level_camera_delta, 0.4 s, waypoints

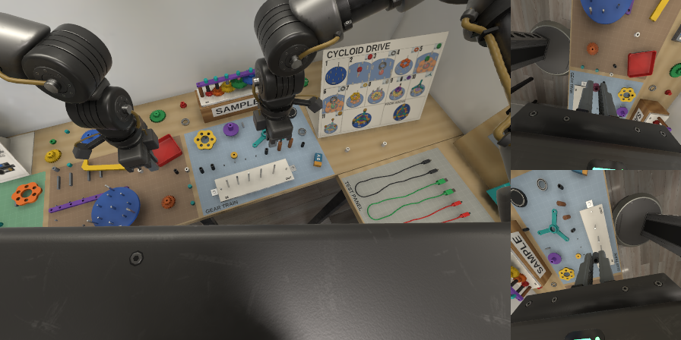R 42 510 323, 0 100 0, 27 0 -96, 12. L -257 514 256, 0 100 0, -27 0 96, 12. Base. Camera 743, 0 91 42, 100 0 0

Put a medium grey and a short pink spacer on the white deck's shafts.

R500603499500500500488 L500603500500500500488
